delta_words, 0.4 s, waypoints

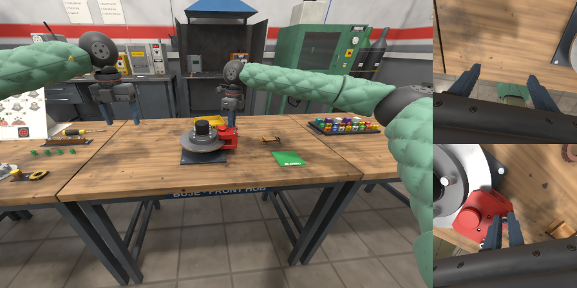R 69 292 644, 0 100 0, 55 0 83, 12. L -319 218 502, 0 100 0, 100 0 4, 80. Base. Head -6 31. Camera 409, 0 53 85, 100 0 0

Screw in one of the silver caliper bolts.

R up 1 away 1 cw 53 close 12 L right 0 tipaway 0 B500500500
